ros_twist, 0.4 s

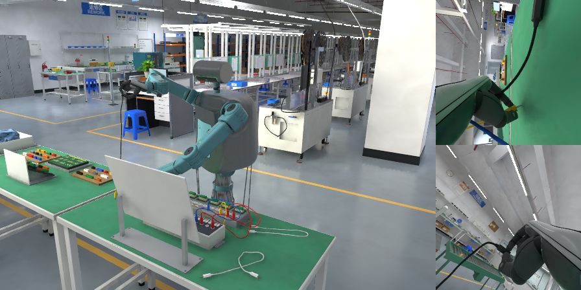R 560 -43 572, 82 0 -58, 58 0 82, 1, tips 18 35 107, 19 56 108, 6 45 63. L 583 -44 24, 69 -16 -71, 1 98 -21, 0, tips 14 -35 124, 17 -55 126, 7 -44 64. Base. Camera 866 1758 832, -41 -87 -28, -90 43 1

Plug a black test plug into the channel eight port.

right_twist: {linear: {x: 0.024, y: 0.015, z: 0.075}, angular: {x: 0.00, y: 0.00, z: 0.00}}
right_gripper: {position: 0.000}
right_thumb: {thumb_x: 0.000, thumb_y: 0.000, thumb_z: 0.000}
right_index: {index_x: 0.000, index_y: 0.000, index_z: 0.000}
right_middle: {middle_x: 0.000, middle_y: 0.000, middle_z: 0.000}
left_twist: {linear: {x: 0.000, y: 0.000, z: 0.000}, angular: {x: 0.00, y: 0.00, z: 0.00}}
left_gripper: {position: 0.000}
left_thumb: {thumb_x: 0.000, thumb_y: 0.000, thumb_z: 0.000}
left_index: {index_x: 0.000, index_y: 0.000, index_z: 0.000}
left_middle: {middle_x: 0.000, middle_y: -0.003, middle_z: -0.004}
cmd_vel: {linear: {x: 0.000, y: 0.000}, angular: {z: 0.000}}
